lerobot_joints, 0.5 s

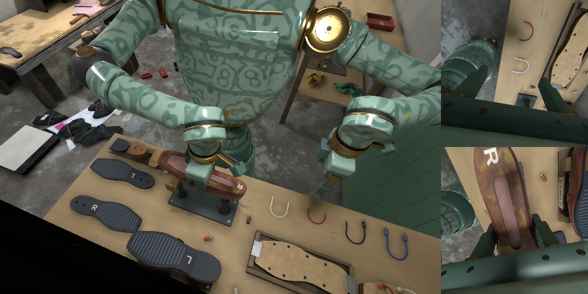R joints 93 2 -90 85 121 -108 28, 441 57 984, 0 0 -100, 100 -1 0, 58. L joints 46 78 -36 134 128 -123 3, 336 340 1006, 0 0 -100, 100 -2 0, 88. Torso joints 342. Base. Camera 686 163 1498, -56 -16 -81, -32 95 3
{"right_j1.pos": 92.7, "right_j2.pos": 2.2, "right_j3.pos": -90.4, "right_j4.pos": 84.7, "right_j5.pos": 120.7, "right_j6.pos": -108.4, "right_j7.pos": 28.1, "right_grip.pos": 53, "left_j1.pos": 45.9, "left_j2.pos": 77.6, "left_j3.pos": -36.3, "left_j4.pos": 133.8, "left_j5.pos": 128.1, "left_j6.pos": -123.1, "left_j7.pos": 2.8, "left_grip.pos": 80, "t1.pos": 341.6, "forward.pos": 0.0, "left.pos": 0.0, "turn_left.pos": 0.0}

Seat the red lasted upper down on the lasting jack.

{"right_j1.pos": 90.8, "right_j2.pos": 3.4, "right_j3.pos": -89.4, "right_j4.pos": 85.5, "right_j5.pos": 118.9, "right_j6.pos": -106.7, "right_j7.pos": 26.0, "right_grip.pos": 44, "left_j1.pos": 45.8, "left_j2.pos": 77.6, "left_j3.pos": -36.2, "left_j4.pos": 133.9, "left_j5.pos": 128.1, "left_j6.pos": -123.0, "left_j7.pos": 2.8, "left_grip.pos": 80, "t1.pos": 341.7, "forward.pos": 0.1, "left.pos": 0.1, "turn_left.pos": 0.0}
